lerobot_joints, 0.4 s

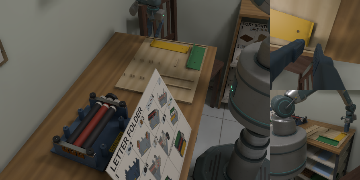R joints 24 56 78 2 41 67, 649 -267 56, 7 -1 -100, 100 -4 7, 26. Torso joints 245. Base. Camera 225 1039 816, 29 -70 -65, -93 -36 -3
{"j1.pos": 23.7, "j2.pos": 56.5, "j3.pos": 78.4, "j4.pos": 1.7, "j5.pos": 41.1, "j6.pos": 67.5, "grip.pos": 29, "t1.pos": 245.1, "forward.pos": 0.0, "left.pos": 0.0, "turn_left.pos": 0.0}

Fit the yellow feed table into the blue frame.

{"j1.pos": 23.2, "j2.pos": 58.1, "j3.pos": 78.0, "j4.pos": 1.7, "j5.pos": 39.9, "j6.pos": 68.0, "grip.pos": 29, "t1.pos": 245.1, "forward.pos": 0.0, "left.pos": 0.0, "turn_left.pos": 0.0}
